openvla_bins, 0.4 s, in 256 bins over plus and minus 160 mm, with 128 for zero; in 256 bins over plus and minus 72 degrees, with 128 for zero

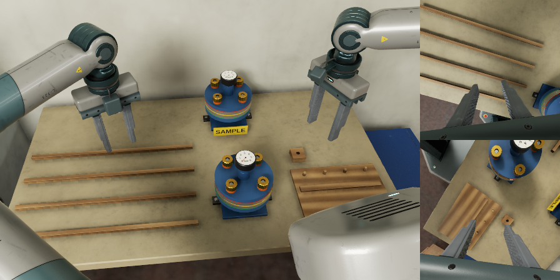R 277 -34 886, 0 69 73, -52 -62 59, 62. L -216 2 861, 1 69 73, 86 -37 34, 50. Camera 1688, -1 -69 -73

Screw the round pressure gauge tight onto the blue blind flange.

128 128 128 128 128 128 123 128 128 128 128 128 128 100
